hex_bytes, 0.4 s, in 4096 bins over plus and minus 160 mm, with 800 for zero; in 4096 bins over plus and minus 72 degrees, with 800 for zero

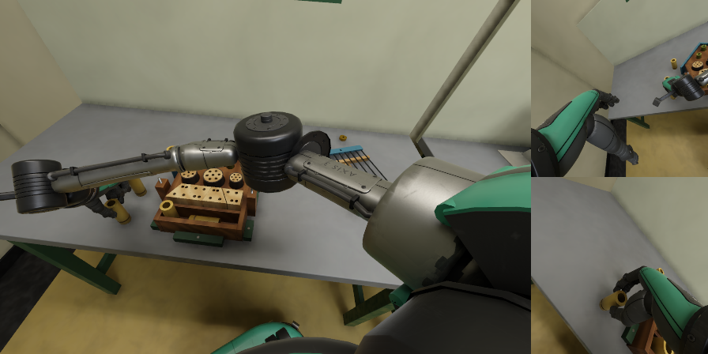R -344 441 290, 1 100 0, -24 0 97, 23, tips 15 28 124, 24 67 126, 6 66 125, -10 43 56, -22 42 51. L -464 108 90, 0 100 0, 32 0 -95, 96, tips 15 12 123, 21 -106 124, 4 -106 125, -13 -107 122, -28 -104 102. Base. Head -28 43. Camera 505, 3 74 67, 100 -4 0

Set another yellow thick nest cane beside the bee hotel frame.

800800800800800800BAE7F57A481080784C80B7FF8308098018027ED7EE8007F7800800800800800800000800800800800800800800800800800800800800800800800800800800800
